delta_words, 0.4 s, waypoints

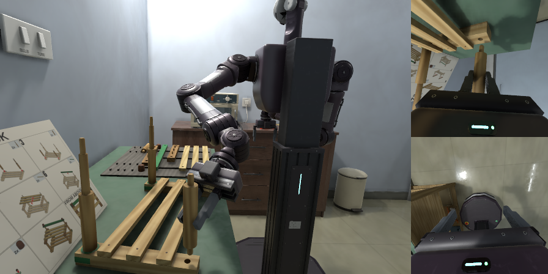R 366 295 1386, 0 100 0, 100 0 4, 110. L -19 246 408, -46 53 -71, 84 -1 -55, 27. Base. Camera 367, 1 21 98, 100 -3 0

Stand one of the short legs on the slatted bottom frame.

R right 0 L left 2 down 8 tipaway 0 close 26 B500500500
